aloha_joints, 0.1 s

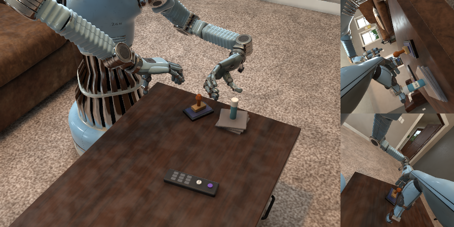R joints 144 37 -125 121 -134 -9 -134, 397 150 160, 0 0 -100, -34 94 0, 106, tips 16 28 126, 25 150 128, 7 151 127, -11 152 123, -28 153 105. L joints -8 29 45 104 123 -74 -163, 440 389 105, 96 11 -27, -12 99 0, 77, tips 16 -42 127, 25 -136 127, 7 -136 128, -11 -137 122, -28 -139 106. Torso joints 62. Camera 1437 -64 926, -74 18 -65, 25 97 -3
[-0.141, 0.502, 0.784, 1.811, 2.149, -1.297, -2.838, 0.71, 0.016, -0.042, 0.127, 0.025, -0.136, 0.127, 0.007, -0.136, 0.128, -0.011, -0.137, 0.122, -0.028, -0.139, 0.106, 2.522, 0.650, -2.173, 2.119, -2.335, -0.153, -2.345, 0.98, 0.016, 0.028, 0.126, 0.025, 0.150, 0.128, 0.007, 0.151, 0.127, -0.011, 0.152, 0.123, -0.028, 0.153, 0.105, 0.062]

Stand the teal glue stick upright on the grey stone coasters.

[-0.204, 0.501, 0.849, 1.902, 2.193, -1.309, -2.785, 0.72, 0.016, -0.042, 0.127, 0.025, -0.137, 0.127, 0.006, -0.136, 0.127, -0.011, -0.137, 0.122, -0.027, -0.139, 0.106, 2.519, 0.650, -2.173, 2.118, -2.335, -0.152, -2.346, 0.99, 0.016, 0.027, 0.126, 0.025, 0.151, 0.128, 0.007, 0.151, 0.128, -0.011, 0.151, 0.123, -0.028, 0.154, 0.105, 0.062]
